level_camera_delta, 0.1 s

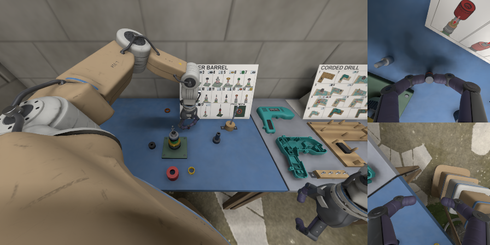R 334 442 49, 0 100 0, -58 0 -81, 46, tips 0 -32 130, 0 31 131. L 25 526 438, 0 100 0, 87 0 49, 12, tips 0 16 129, 0 -13 130. Base. Head 43 48. Camera 541, 0 74 67, 100 0 0

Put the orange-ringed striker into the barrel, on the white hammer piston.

R500500500500500500499t500500500i500500500 L482473489500500500488t500494497i500509496 B500500500 E499500
